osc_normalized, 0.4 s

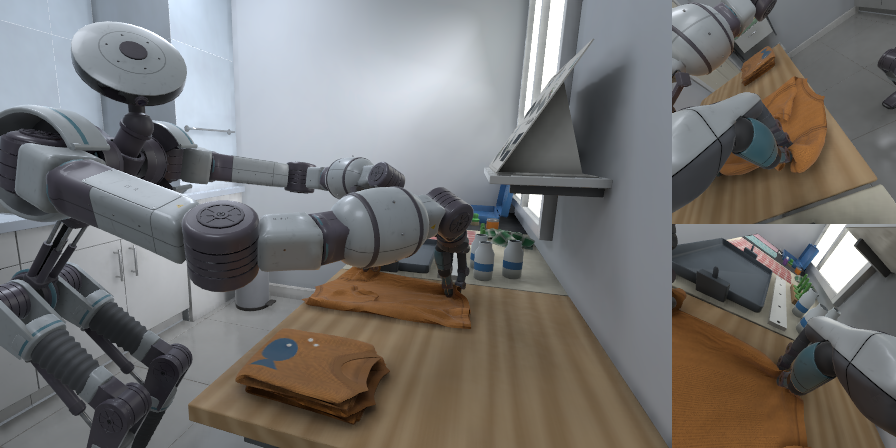R 961 40 29, 5 9 -99, 42 90 11, 0, tips 19 47 153, 31 63 155, 3 61 154. L 756 123 50, 0 5 -100, 13 99 5, 0, tips 21 -47 154, 31 -63 155, 6 -61 154. Base. Camera 816 -886 358, -15 97 -19, 99 15 1

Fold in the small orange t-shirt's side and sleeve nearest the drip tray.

[0.006, -0.021, 0.019, 0.151, -0.059, 0.037, 1.00, 0.000, 0.000, 0.000, 0.000, 0.000, 0.000, 0.000, 0.000, 0.000, -0.027, -0.153, 0.136, 0.098, -0.018, 0.001, 1.00, 0.000, 0.000, 0.000, 0.000, 0.000, 0.000, 0.000, 0.000, 0.000, 0.000, 0.000, 0.000]
